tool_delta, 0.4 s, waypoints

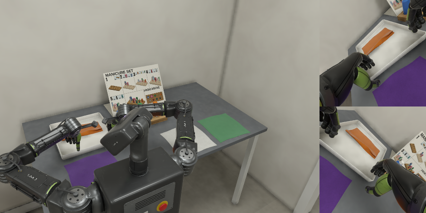R -216 878 1142, 1 100 -1, -61 1 79, 46, tips 15 16 125, 21 77 125, 4 77 125, -12 78 121, -27 80 109. L -390 876 1039, -1 100 1, 42 1 -91, 46, tips 15 -16 124, 21 -77 125, 4 -77 125, -13 -78 122, -27 -80 110. Base. Camera 967, 2 51 86, 100 -5 0

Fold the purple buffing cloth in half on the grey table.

R501501501500500500501t500499499i500499500m500500500l500500500 L499500501500500500499t500499500m500500500r500500500l500501500 B402539500
